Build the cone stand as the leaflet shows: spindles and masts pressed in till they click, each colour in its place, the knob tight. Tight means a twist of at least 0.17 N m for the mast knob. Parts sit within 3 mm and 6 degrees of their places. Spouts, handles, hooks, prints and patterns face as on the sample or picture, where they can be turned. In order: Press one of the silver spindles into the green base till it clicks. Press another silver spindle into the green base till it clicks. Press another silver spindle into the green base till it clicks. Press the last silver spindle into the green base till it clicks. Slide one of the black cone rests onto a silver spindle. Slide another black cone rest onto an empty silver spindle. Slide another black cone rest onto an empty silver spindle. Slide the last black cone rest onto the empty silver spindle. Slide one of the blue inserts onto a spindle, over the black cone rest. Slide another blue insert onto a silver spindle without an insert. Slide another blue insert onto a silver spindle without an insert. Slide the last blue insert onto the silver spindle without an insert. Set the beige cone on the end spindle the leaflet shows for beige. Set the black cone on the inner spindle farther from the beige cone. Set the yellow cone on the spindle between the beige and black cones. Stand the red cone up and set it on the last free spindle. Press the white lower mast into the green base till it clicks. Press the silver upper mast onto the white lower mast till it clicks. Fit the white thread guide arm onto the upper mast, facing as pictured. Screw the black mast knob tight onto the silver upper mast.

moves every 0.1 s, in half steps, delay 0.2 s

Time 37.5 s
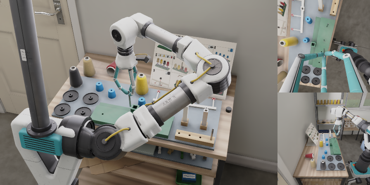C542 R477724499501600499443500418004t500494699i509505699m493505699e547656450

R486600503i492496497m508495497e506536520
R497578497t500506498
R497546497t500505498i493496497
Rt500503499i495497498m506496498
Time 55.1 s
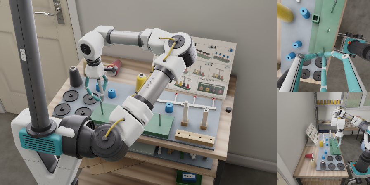C542 R448743508500600500443500418001t500494700i506503700m494504700e529657474

R500522500t500507497i490494496m509494496
R500526500
R500528500
R499528499i491495496m508495497
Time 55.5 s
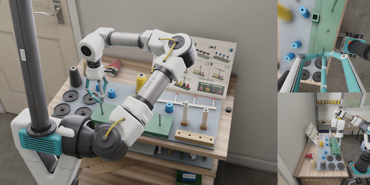C542 R448746508500600500443500418000t500496699i504502700m495503699e529658474

hold
R499520499500500500500
hold
hold
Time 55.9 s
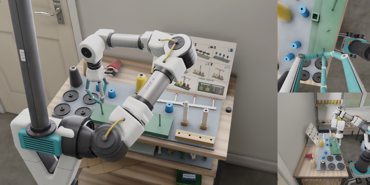C542 R448747509500600500443500418000t500496699i504502699m495503699e529659475

R500502497t500505499i493496498m507496498
R499486499t500502499i498499499m502499499e500492494
R494474500t500499500i501500500m499500500e496482493
R482468501t500498500i501501500m499501500e489482500
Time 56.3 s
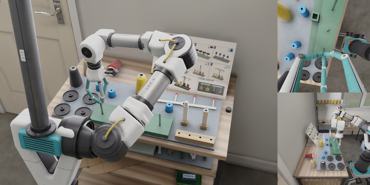C542 R448746509500600500443500418000t500496699i505502699m495503699e529658474

R456484507t500497500i502501500m498501500e467490521
R431514516t500492500i506504500m493504500e446504545
R411548521t500487500i511507500m489506500e426514565
R404570523t500483501i515509501m485508501
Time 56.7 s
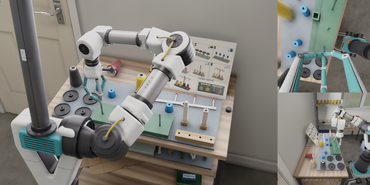C542 R444744510500600500443500418004t500492699i507504699m492505699e524656477

R408578521t500487501
R417580518
R438570514
R458554508i501501500
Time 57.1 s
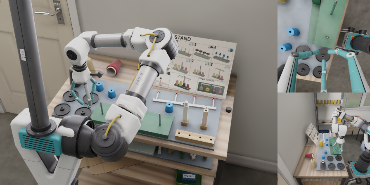C542 R429756513500600500443500418038t500475700i522512700m478513700e511660488

R477532503
hold
hold
hold
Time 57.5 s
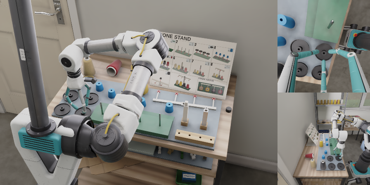C542 R424763515500600500443500418039t500474700i523513700m477513700e506664492

hold
R499510499t500503500i497498500m503498500
R497522497t500505500i495497500m505497500
R497530497t500505500
R497530497t500505500i495497500m505497500
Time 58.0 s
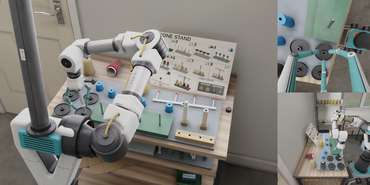C542 R424764515500600500443500418036t500476700i521512700m479512700e506665492

R497520497t500505500i495497500m505497500
Rt500505500i495497500m505497500
R499504499t500505500i495497500m505497500
Rt500505500i495497500m505497500
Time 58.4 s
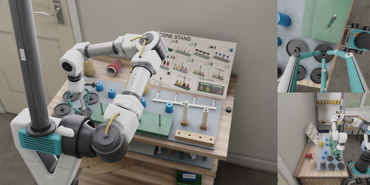C542 R424768514500600500443500418021t500483700i515508700m485508700e505667493

Rt500502499i497498499m503499499
Rt500506497i492495496m508496496
Rt500510496i487492494m513492494
R497496500t500511496i486492494m515491494
